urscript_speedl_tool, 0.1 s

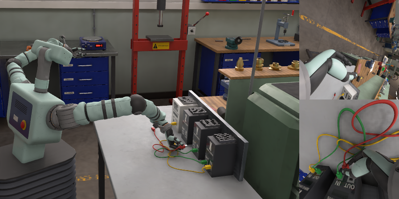R 196 865 1606, 73 1 -68, 3 100 5, 2, tips 14 30 104, 13 50 105, 6 38 53. L -407 572 2316, 99 -17 -1, -16 -90 -41, 13, tips 13 -21 104, 13 -58 105, 5 -36 62. Base. Camera 914, 1 36 93, 100 -4 0

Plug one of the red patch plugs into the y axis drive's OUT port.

speedl(in_tool([0.000, 0.000, 0.000, 0.00, 0.00, 0.00]), a=5) # right
rq_move(255) # right
set_thumb([0.000, 0.000, 0.000]) # right
set_index([0.000, 0.000, 0.000]) # right
set_middle([0.000, 0.000, 0.000]) # right
speedl(in_tool([0.000, 0.000, 0.000, 0.00, 0.00, 0.00]), a=5) # left
rq_move(213) # left
set_thumb([0.000, 0.000, 0.000]) # left
set_index([0.000, 0.000, 0.000]) # left
set_middle([0.000, 0.000, 0.000]) # left
set_base([0.000, 0.000, 0.00])
